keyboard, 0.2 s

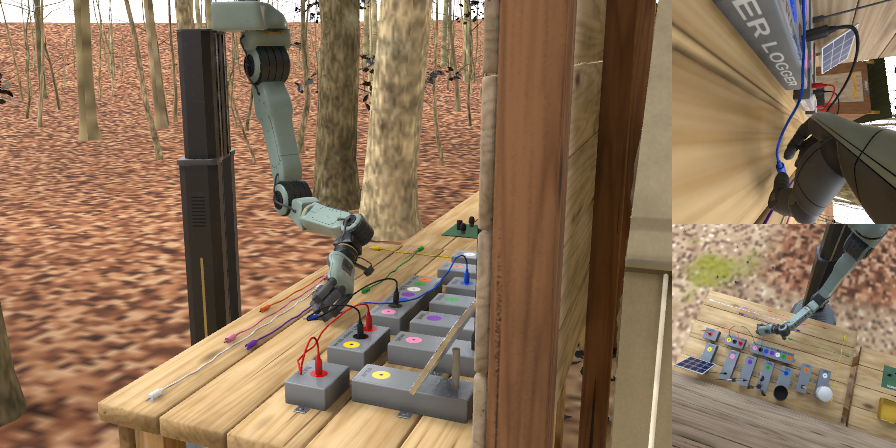R -61 614 1662, -68 70 -21, 28 -2 -96, 12, tips 23 34 128, 24 79 131, 8 52 89, -14 49 80. Base. Camera 625, 0 23 97, 100 2 0

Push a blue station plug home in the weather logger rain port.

> a2 f6 s1 x1
